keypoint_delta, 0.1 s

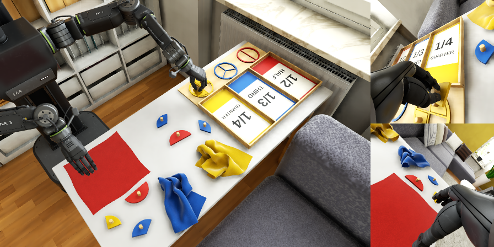R -379 796 428, 0 100 0, 68 0 -73, 81, tips 13 -10 103, 18 89 104, 3 90 105, -11 90 102, -24 88 86. L 15 850 794, 0 100 -1, -98 0 17, 3, tips 12 -31 105, 20 -46 105, 5 -47 106, -8 -36 47, -18 -35 42. Base. Camera 926, -4 81 58, 100 5 0

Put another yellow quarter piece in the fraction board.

R500500500500500500500500500 L526504538504501498496501506t501487495i498507497m500507497r500501501l500500500
